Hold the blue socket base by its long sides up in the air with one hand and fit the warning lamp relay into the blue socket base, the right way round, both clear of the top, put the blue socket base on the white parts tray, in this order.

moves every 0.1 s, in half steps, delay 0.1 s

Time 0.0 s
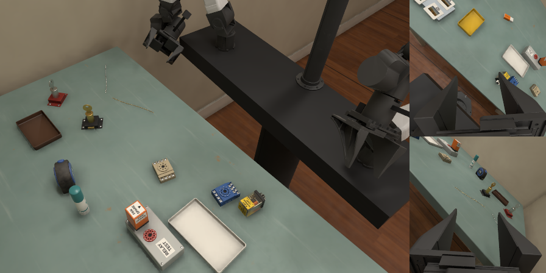C549 R466672484462521410416451523075 L582640351461580455410457502075

hold
L487512501505488503500
L467530502514472506500
L442544506523452514500
L416550508530432524500
L399546510536416538500
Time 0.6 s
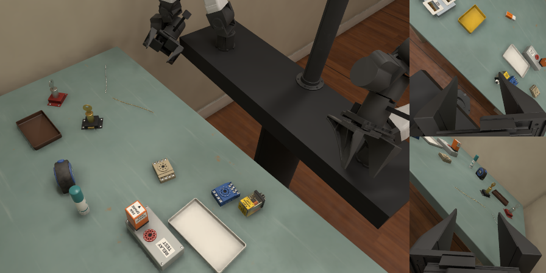C549 R466672484462521410416451523075 L578644352465584458409459493075

L386536510538406549500
L376528511540400558500
L366524512543398561500
L363532514545400559500
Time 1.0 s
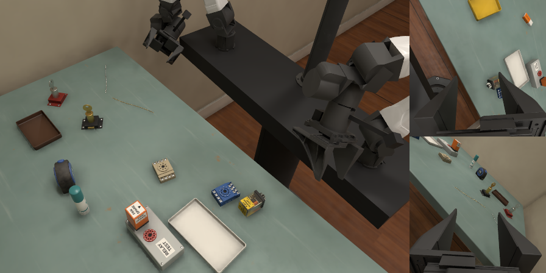C549 R466672484462521410416451523075 L565653354474588460423456454075

L367542519548400557500
L368548520548402554500
L371550521548402551500
L373548522549402550500
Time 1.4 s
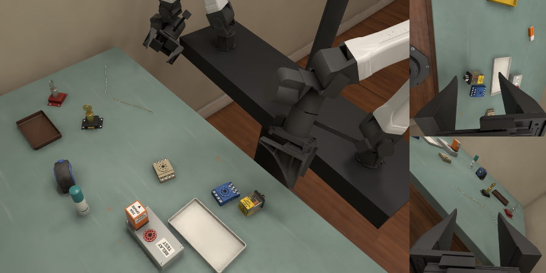C549 R466672484462521410416451523075 L550660356473590465457456421075

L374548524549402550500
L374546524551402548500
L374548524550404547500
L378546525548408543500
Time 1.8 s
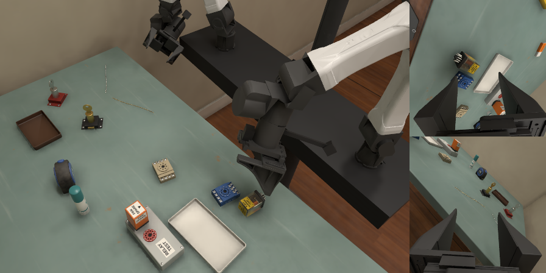C549 R466672484462521410416451523075 L535667358471591471500470405075

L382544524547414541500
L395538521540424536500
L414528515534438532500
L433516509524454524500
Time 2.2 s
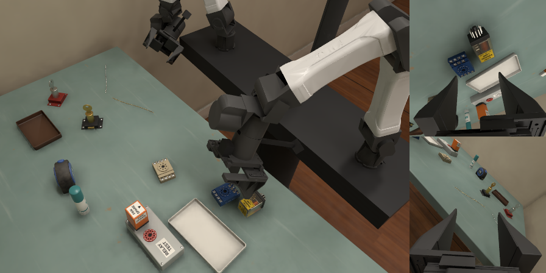C549 R466672484462521410416451523075 L522674361467592477537490408075

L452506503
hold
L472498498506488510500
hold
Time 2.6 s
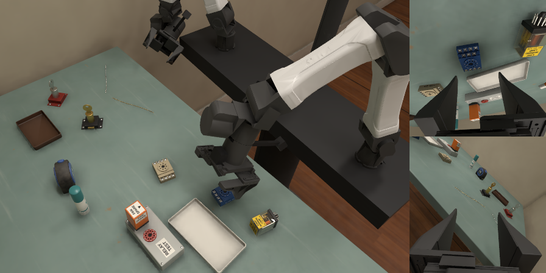C549 R466672484462521410416451523075 L518676362464591479550499413075

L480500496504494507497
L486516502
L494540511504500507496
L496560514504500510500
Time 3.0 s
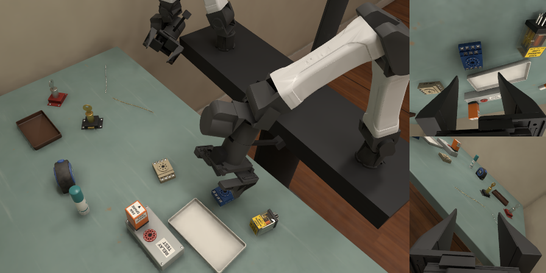C549 R466672484462521410416451523075 L517676363463591479551501414068

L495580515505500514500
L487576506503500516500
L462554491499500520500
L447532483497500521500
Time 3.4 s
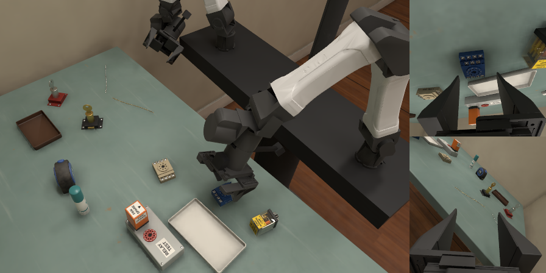C549 R466672484462521410416451523075 L518685364461590480551503414068

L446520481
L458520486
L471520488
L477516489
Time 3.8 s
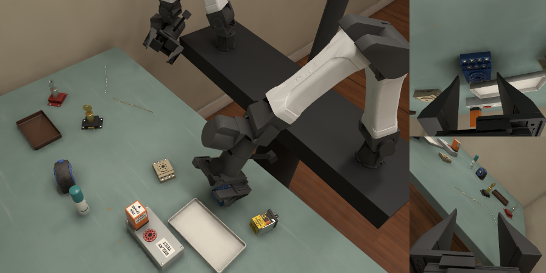C549 R466672484462521410416451523075 L513688363455587479551505414068

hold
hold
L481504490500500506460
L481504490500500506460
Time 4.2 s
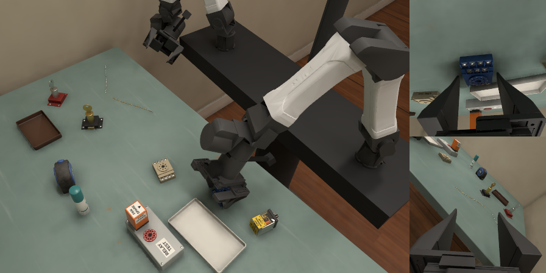C549 R466672484462521410416451523075 L513689363455587479550505414059

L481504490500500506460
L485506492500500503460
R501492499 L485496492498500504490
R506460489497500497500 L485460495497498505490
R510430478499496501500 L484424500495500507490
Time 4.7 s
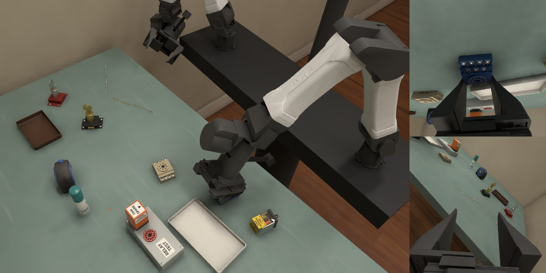C549 R466671484462521410416451523075 L512689362454586479550506414042

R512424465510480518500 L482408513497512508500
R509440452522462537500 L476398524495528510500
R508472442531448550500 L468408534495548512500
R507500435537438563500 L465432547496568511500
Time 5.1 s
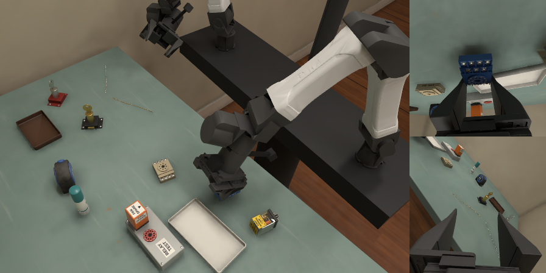C549 R467662478470522407422439510075 L511680364451585480545506411042

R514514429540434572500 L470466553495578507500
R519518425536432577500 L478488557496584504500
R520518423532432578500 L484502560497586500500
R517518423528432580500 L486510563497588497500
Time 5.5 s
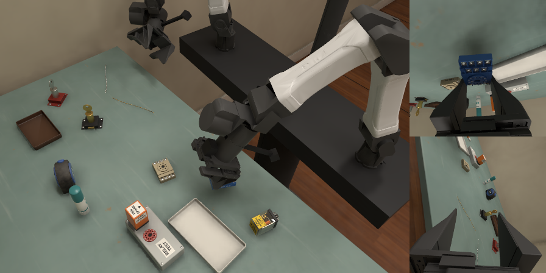C549 R469662467492530405445419479075 L508677370446584495515505401042

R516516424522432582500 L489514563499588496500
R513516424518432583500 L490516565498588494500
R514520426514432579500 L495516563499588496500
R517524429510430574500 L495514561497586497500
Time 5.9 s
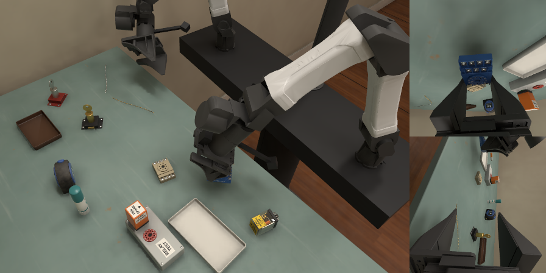C549 R473664455512537408484409461075 L507679377449585513480503402042

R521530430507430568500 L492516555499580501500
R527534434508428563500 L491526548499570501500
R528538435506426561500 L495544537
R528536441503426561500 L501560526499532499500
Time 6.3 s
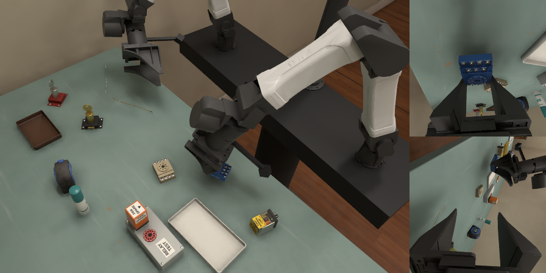C549 R475666443528545415525411462075 L507682383455585527452502413042

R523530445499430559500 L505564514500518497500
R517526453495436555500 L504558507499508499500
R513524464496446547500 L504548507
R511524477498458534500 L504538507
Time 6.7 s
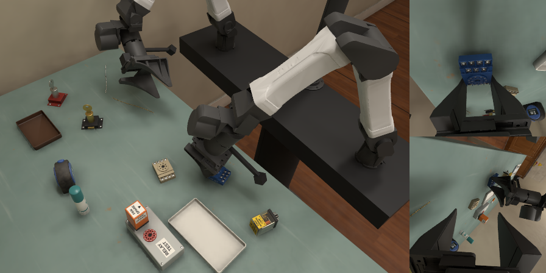C549 R478668434540551424557421477075 L507688384458586529447502415042

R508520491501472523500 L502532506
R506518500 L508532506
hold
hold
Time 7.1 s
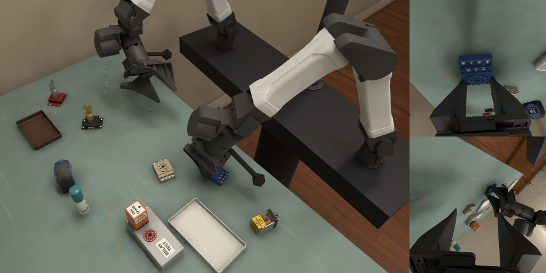C549 R479669432542554427566427484075 L506688384456585529447501415042

L504516502499502499500
L496500498499500501520
R501508501504496502500 L495498497
hold
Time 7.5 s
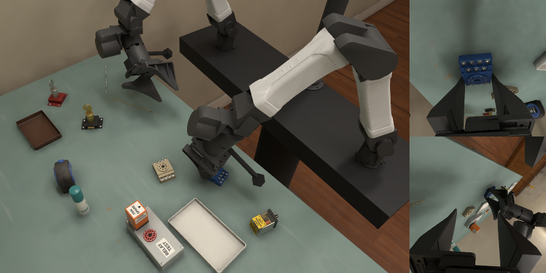C549 R479669433543554428566427484075 L506688384456585528447501415062

hold
R499510496503494503500 L495492497500500503500
R502512472495484512500 L496466493500502506500
R506516444489472523500 L502438485499502508504
R521520418482456534500 L521420473500494506500
R533524401478444544500 L544408459500482503500
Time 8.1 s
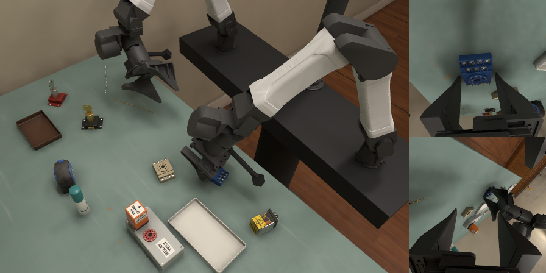C549 R480670430545554429569429490075 L506687383456585528447501415066

R539526396474436549500 L571420432500456503500
R540530400471432552500 L600450411503432497504
R540532406473430551500 L622478397505412493500
R539534412474430552500 L624490387505400493500
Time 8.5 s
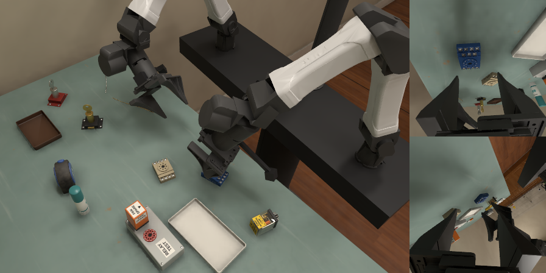C549 R487671415554556437580443519075 L514674374448583520461498408070

R542536415476430551500 L619484387503394497500
R545536415477428552500 L613474386501394501504
R546538416477428552500 L606472393503400503500
R545540418477428552500 L599478404503408500500
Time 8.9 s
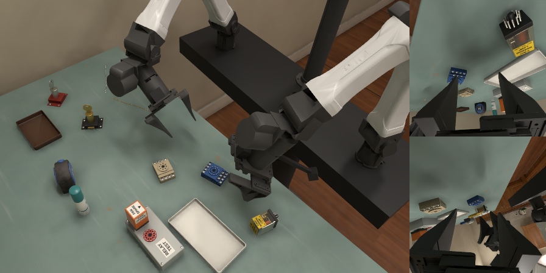C549 R494674401559561447579466551075 L532674359448585498506501400074

R543540425480432550500 L582488424504424499500
R538538434482438546500 L567496449504440496500
R527534449486448539500 L550502475504460496500
R518530466490460531500
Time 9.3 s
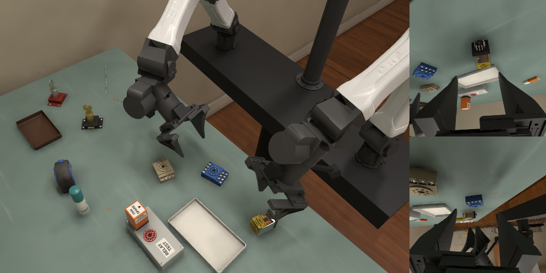C549 R501676388560568457565490575075 L541671346450584481539502408074

R505526482496472522500 L526504499
hold
hold
hold
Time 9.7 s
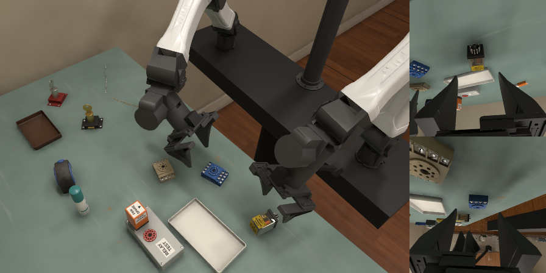C549 R503678384558571461555500583075 L543671345451585479544503410074

R513534502505498503497 L507524502500496497494
R527548500504500502493 L496544501500496497486
R540562494 L489564496
R550574490503500503500 L483578493
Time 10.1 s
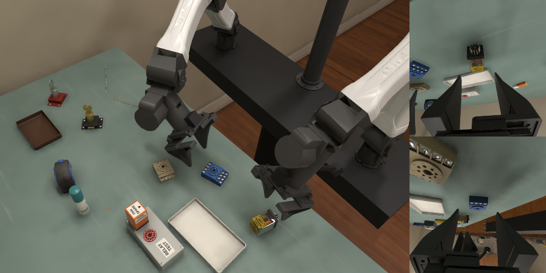C549 R503679384558572462554501584068 L543672346452585479545503411060

R546570486 L481574490
R534562481 L479560489497498500500
R522558480 L477544489
R515554484 L475534487
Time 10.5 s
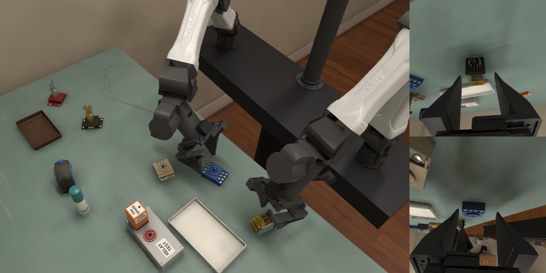C549 R510685383558572463553501585068 L542682345454587480546503411060

R510550491 L481528490
R510546496 L485524492
hold
R507534502
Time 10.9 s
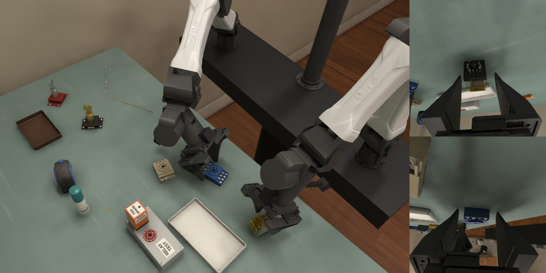C549 R511688381558572461554502584068 L540686344454586479545503411060

hold
hold
R511530498503502503492 L486492499497500505491
R516528494501502501500 L479478497494502511500
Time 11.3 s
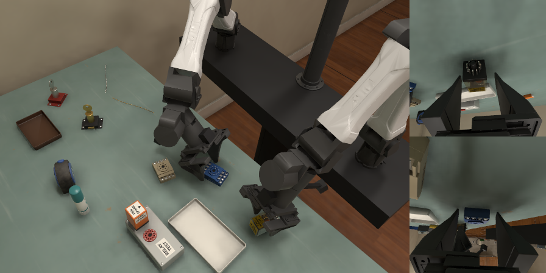C549 R511688381558572461554502584068 L539686343453586478545503411056

R517526495 L477474499
R517528501503502500460 L479476497494502511460
R517528501503500500460 L482476497492500509460
R515528502503500500460 L483478496492500509465
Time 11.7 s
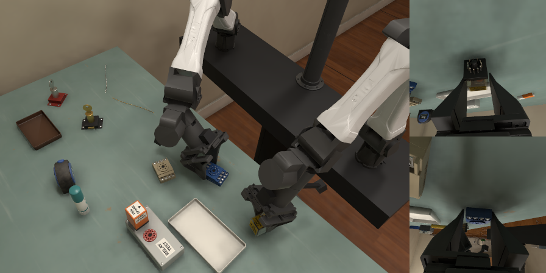C549 R511688379557572460555503583043 L538685344452585478545503411034

R515528502503500500490 L485480495
R514520501503500500490 L485476495
R513484494497498500490 L485450489494498508500
R512444487494498500500 L482420489
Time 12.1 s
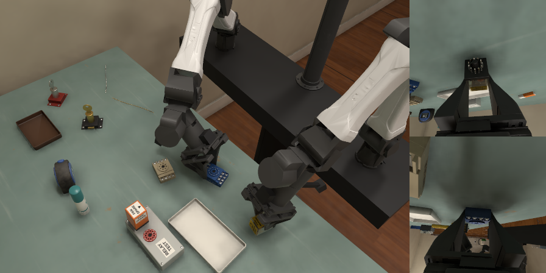C549 R511687379557571459556503583043 L538685344451585478544502410034

R506422486492498499500 L477392499494504511500
R499404487 L468374509495512518500
R495388486489498499500 L463378525494528529500
R491380487486496499500 L466398543496544538500
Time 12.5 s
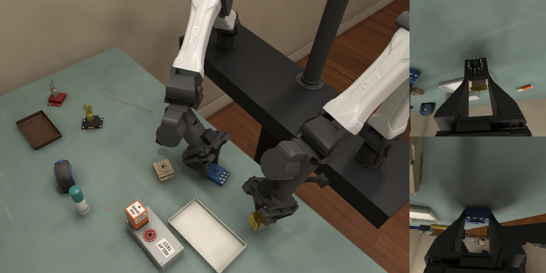C549 R512685379557572460555502583043 L535673343447582477543502410034

R491386492481498493500 L470422556499554544500
R493400498475502487500 L468436563499560547500
R494414505471504480500 L465444566498564549500
R492428509470508476500 L456438565497564554500
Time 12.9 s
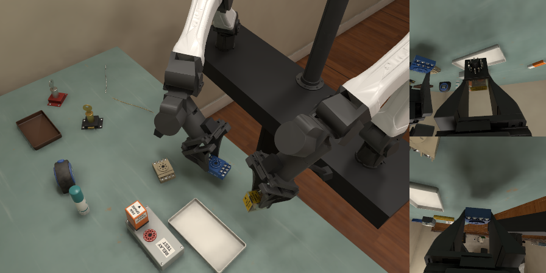C549 R511674378558569456556506583043 L532663349431571488524508403034

R491432505468508473500 L448424559494564559500
R490428495462508472500 L443414559493564565500
R491418487458506473500 L444414560495564563500
R491408484455506473500 L444420563496564562500
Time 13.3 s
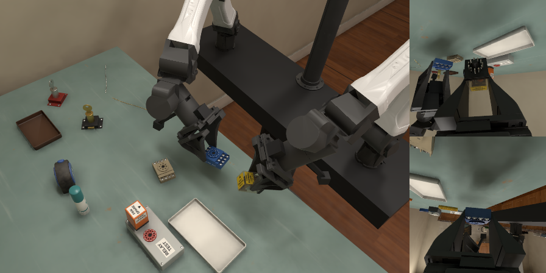C549 R509670382562559448560506580043 L527657357418556509497511401034

R490402482453506475500 L446428566498566561500
R487402482453506475500 L449432572498566561500
R488406487455504476500 L449430575498568561500
R488412489459504478500 L450424576498568561500
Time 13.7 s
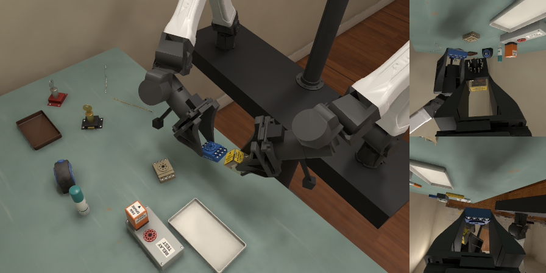C549 R507664382565545438565511576043 L521648365412535531470508405034

R492422491464502481500 L452412575498568564500
R495428491468500485500 L453402577497568566500
R499436493 L452406575496566565500
L453414571495562563500
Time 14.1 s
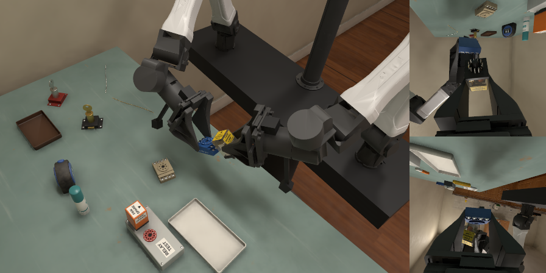C549 R505659381566532432568514572043 L515641374417515554446500416034

L448430559490546555500
L445448546489528545500
L453460534488516535500
L462470523
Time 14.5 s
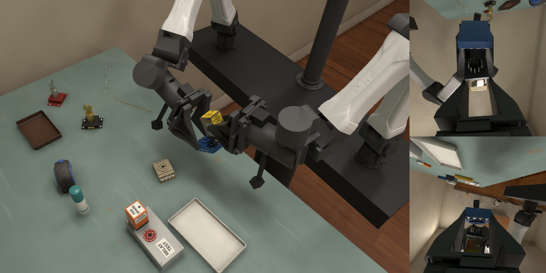C549 R506657380566529431568516572043 L509637382427501569432489428034

L471476512
hold
hold
hold
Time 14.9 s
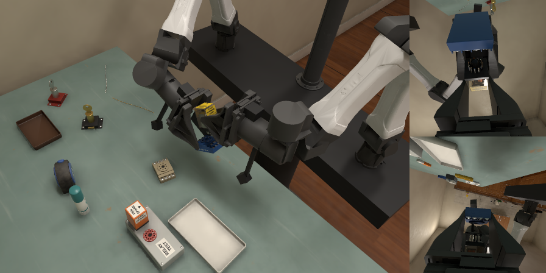C549 R506657380566529431568516572043 L506636385430498571430484430034

L490502501499496508500
L496520504501494507500
L498526504
L502528506502494506500
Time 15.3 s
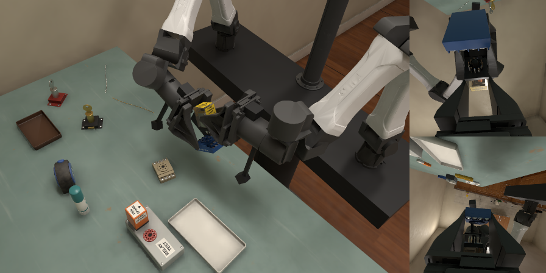C549 R506657380566529431568516572043 L505636384429497570431481430034

L502520506
hold
hold
hold
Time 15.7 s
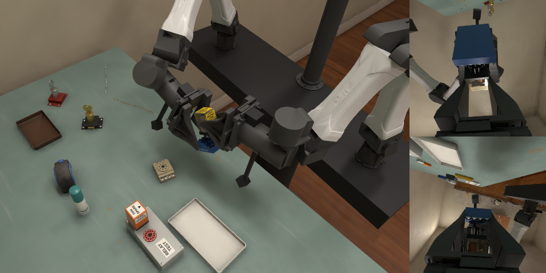C549 R506657380566529431568516572043 L506640384428496569433482428034

L494502508500498506500
L488504511499496508500
L478500511496496514500
L470494508493496517500
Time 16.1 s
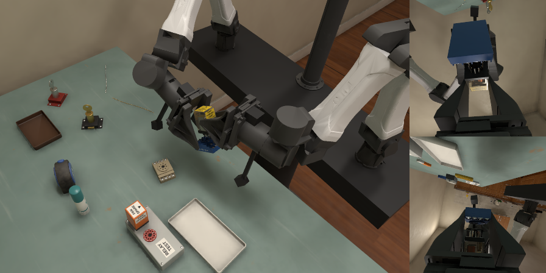C549 R506657380566529431568516572043 L505639385428495569433480428034

L470490505493496517500
L473486500
L476482497
hold
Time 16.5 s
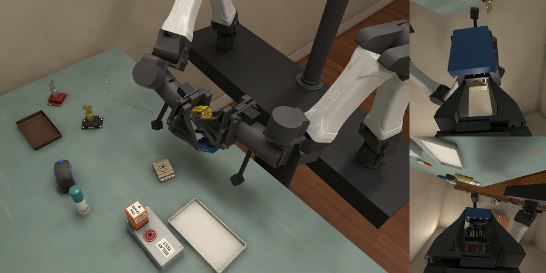C549 R506657380566529431568516572043 L504641386427494568434479428034

hold
hold
L486490499498500507500
L487496501501500501500
